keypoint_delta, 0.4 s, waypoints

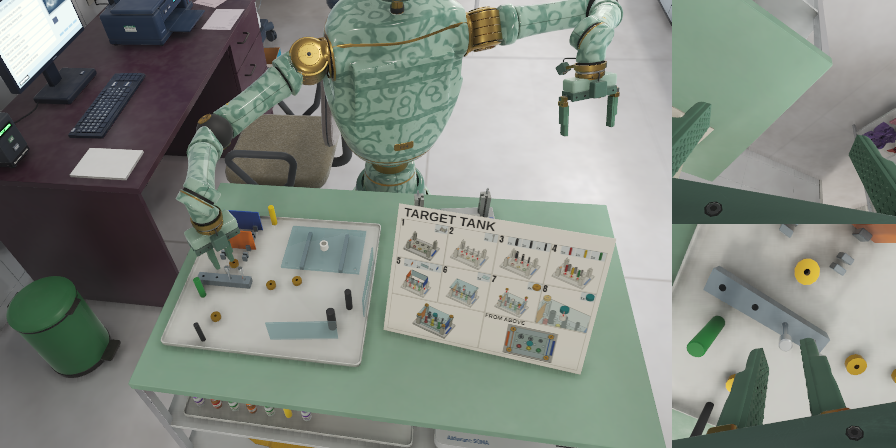R -349 958 800, 1 100 -2, 80 0 59, 27. L 549 825 1053, 8 92 -38, 98 0 21, 110. Base. Camera 1056, -6 73 68, 100 8 0

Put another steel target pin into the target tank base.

R502527500 L500500500
